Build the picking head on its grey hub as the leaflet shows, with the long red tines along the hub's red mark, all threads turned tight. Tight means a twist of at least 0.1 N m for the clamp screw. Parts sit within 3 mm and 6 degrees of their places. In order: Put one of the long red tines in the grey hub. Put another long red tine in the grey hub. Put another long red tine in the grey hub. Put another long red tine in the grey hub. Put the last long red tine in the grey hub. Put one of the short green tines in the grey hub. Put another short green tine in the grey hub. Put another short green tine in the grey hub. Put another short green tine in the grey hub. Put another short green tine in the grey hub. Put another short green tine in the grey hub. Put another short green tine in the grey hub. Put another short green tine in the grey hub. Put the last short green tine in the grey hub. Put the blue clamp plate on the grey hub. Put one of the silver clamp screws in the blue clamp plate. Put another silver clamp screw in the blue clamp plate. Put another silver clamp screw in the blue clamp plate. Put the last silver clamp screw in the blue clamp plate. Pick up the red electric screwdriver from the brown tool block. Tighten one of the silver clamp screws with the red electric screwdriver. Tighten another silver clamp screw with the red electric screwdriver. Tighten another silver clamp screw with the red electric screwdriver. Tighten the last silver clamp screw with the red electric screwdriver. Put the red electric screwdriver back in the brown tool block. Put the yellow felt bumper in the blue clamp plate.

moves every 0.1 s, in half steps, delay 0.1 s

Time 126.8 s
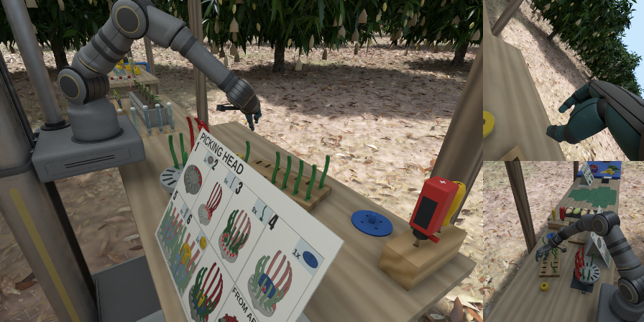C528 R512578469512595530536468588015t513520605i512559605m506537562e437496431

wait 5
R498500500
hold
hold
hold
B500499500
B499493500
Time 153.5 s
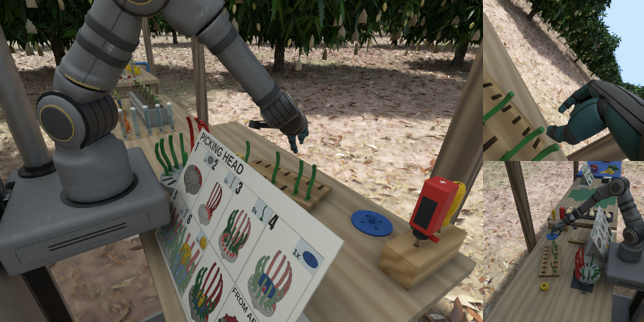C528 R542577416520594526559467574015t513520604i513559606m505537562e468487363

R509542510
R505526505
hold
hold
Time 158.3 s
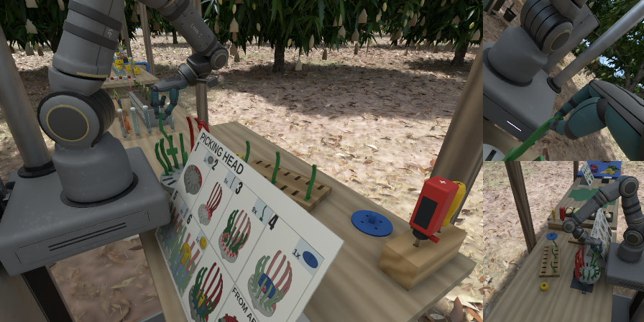C528 R446558415471594486415467459000t514529604i514544606m505538553e451478378

R485568473
R492552484500498500500
R496538493
R500522498
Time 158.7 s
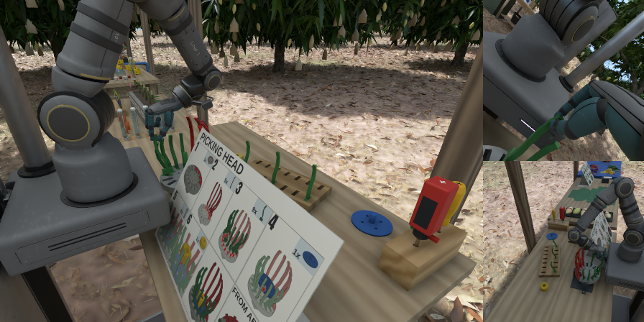C528 R443568412471594485416467457000t514529604i514545606m505538553e456480380

R502510500
hold
hold
hold
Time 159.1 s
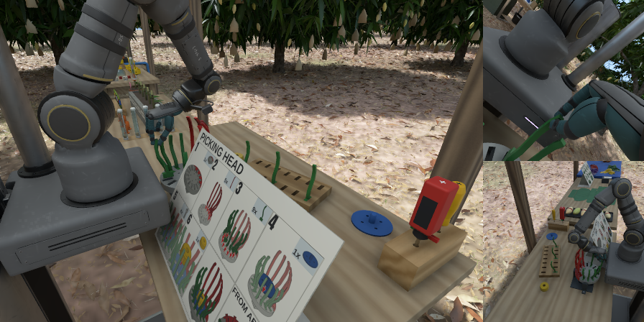C528 R443570412471595485416467457000t514529604i514545606m505538553e457480380

hold
hold
R504498499
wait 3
R498502500500498500500
R496504499500496500500
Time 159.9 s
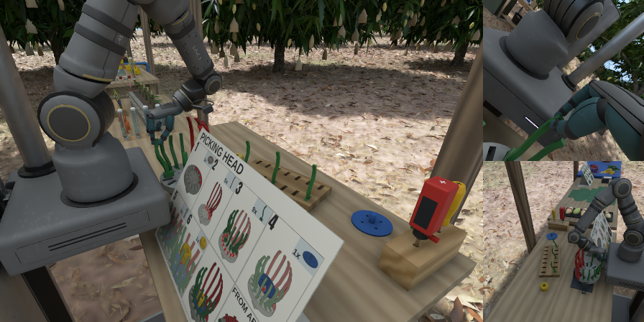C528 R444569412471595485416467457000t514529604i514545606m505538553e457480380

R496506499500494500500
R495506497
R498506499500496500500
R500506498
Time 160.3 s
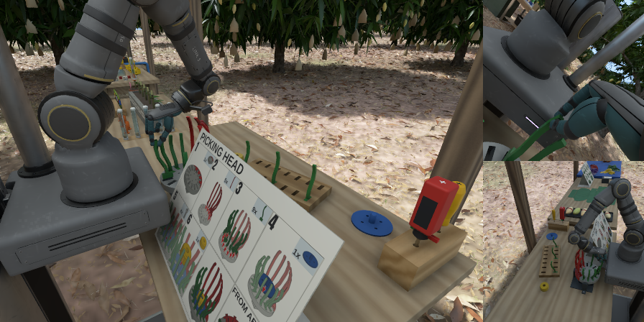C528 R443571412471595484417467454000t514529604i514545606m505538553e457481381

R500508500
R502510500
R502514500
R504516499500500502500
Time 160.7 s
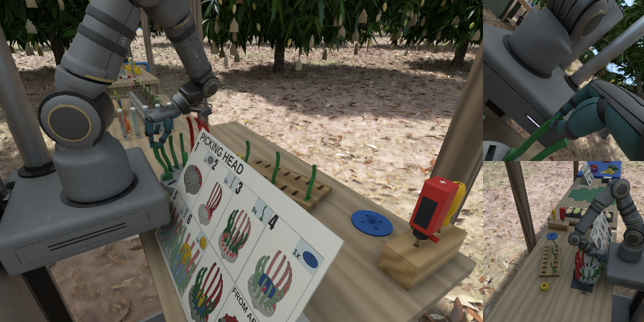C528 R442572412472595484418467454000t514529604i514545606m505538553e459482381

R506518499
R506516499501500504500
R504512499t500509498
hold
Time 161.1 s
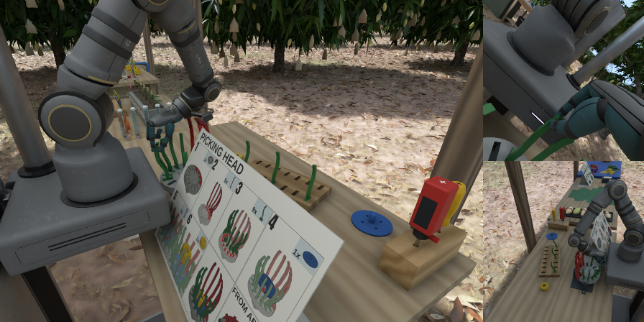C528 R443575412470594484418466454000t513529604i514545606m505538553e462484382

hold
hold
R502498500t501504499i501495499
Rt500499500i500499500
R502496500i500501500
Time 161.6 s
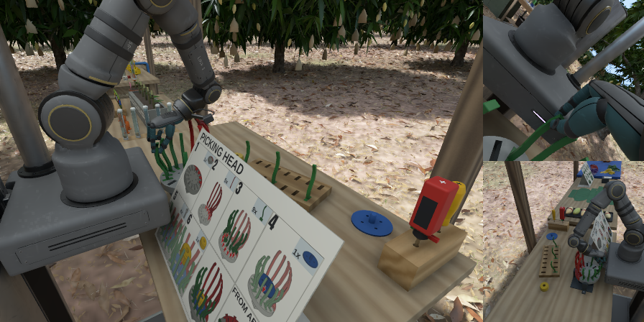C528 R443575412470594484418466454000t513529605i514546606m505538553e462484382

R502494500t500498500
R504484501t500498500i500502500
R509470504t500498500i499504500
R519454512500502500500t500492500i498515499m500499503
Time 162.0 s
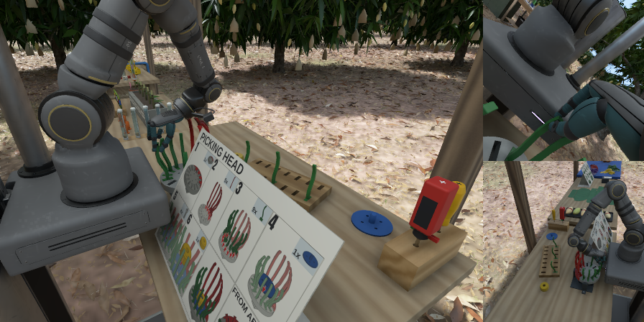C528 R444573412470594485418466454003t513525605i514545606m505538553e460483381

R532442521500506500500t500489499i498521498m500500505
R552432536500520500500t500493500i499514499m500499504
R570428548500534500500t500499500i500504500m500498504
R583432551500554500500t500503500m500500504
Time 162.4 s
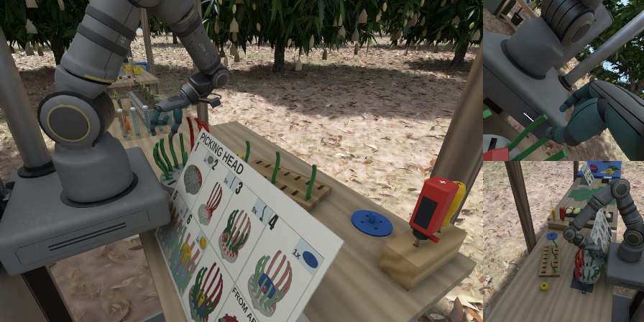C528 R451562418469594488414467462019t513517605i512562605m506536558e458481380

R590440547498570500500m500500504
R593454534498580500500i500498500m500500502
R596466519500582500500m500500502
R595484499500582500500
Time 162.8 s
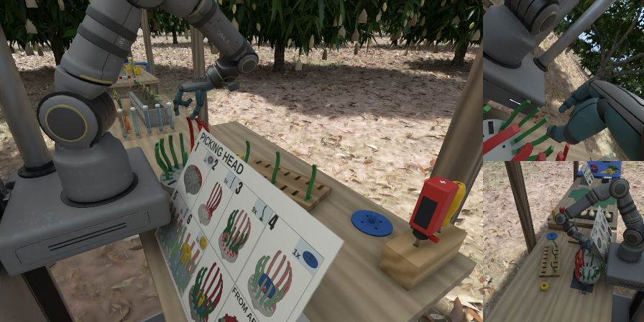C528 R466553425466594501406466502015t513520604i512559606m506536562e460482376

R594498480500582500500
R590514465500584500500
R588522455500584500500
R585530452500582500500
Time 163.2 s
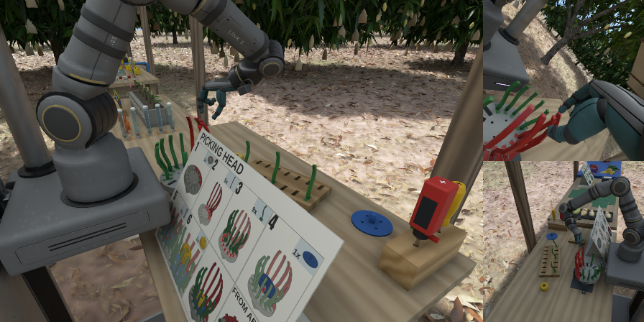C528 R482554421471594517418466547015t513520604i512559606m506536562e460481369

R583532454500582500500
R585534460500582498500
R586534464500582498500
R589534469500582498500
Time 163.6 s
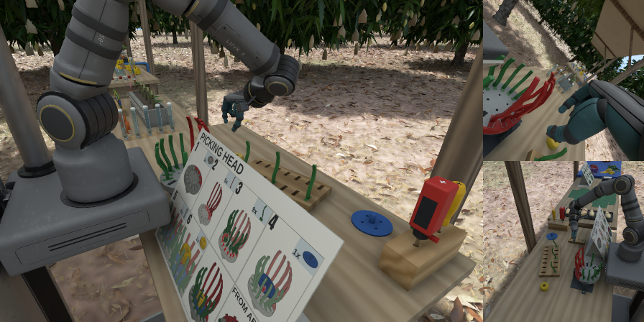C528 R497560414483594529450467580015t513520604i512559606m506536562e459481364

R590532473500582500500
R592530479500582500500
R591528485500582500500
R592530489498582500500
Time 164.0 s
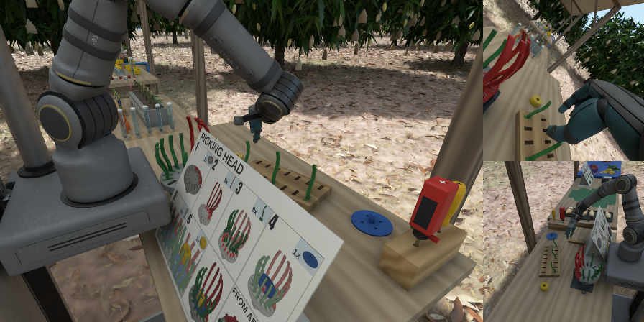C528 R514566410498594533494466594015t513520604i512559606m506536562e459481361

R593530493498582500500
R596530496500582498500
R598532498500582498500
R603536501500574500500
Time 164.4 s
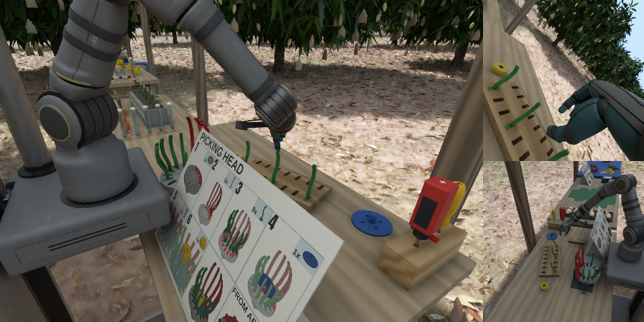C528 R531571409514594530539467586015t513520604i512559606m506536563e461482360

R606540502498562500500
R598542506500542500500
R581542509500524498500
R552542512500510498500
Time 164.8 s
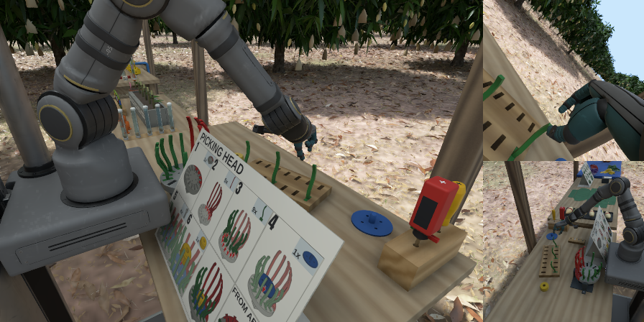C528 R548578409521595525563468570015t513520604i512559606m506536563e469488360

R530536513
R513524509
hold
R500502502
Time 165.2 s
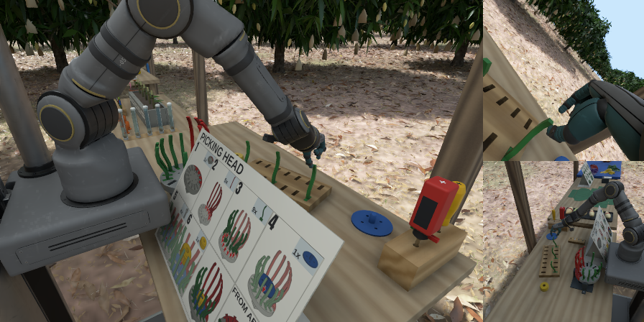C528 R551583410522595524564468570015t513520604i512559606m506536563e474493360

hold
hold
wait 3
R498500500
hold
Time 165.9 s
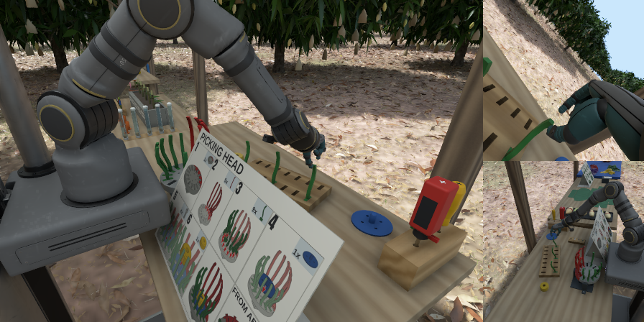C528 R551583410522595524564468570015t513520604i512559606m506536563e474493360

hold
hold
R502508501500502500500t500502500i500495500
R505516503t500505500i500493500
R505524505i501493500
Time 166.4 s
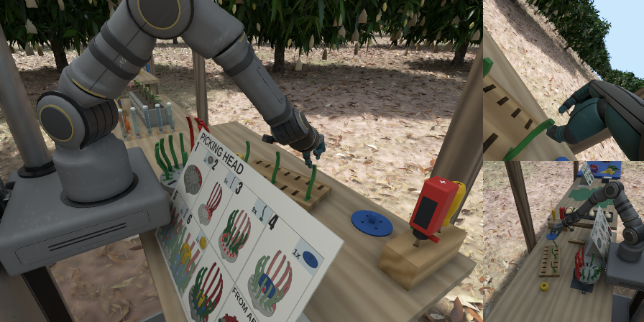C528 R551584411522595524564467569013t513521604i512556606m506536563e474493361

R505526505t500504500i501493500e517520494
R505522505t500504500i501493500
R505516503t500504500i501493500
Rt500504500i501493499
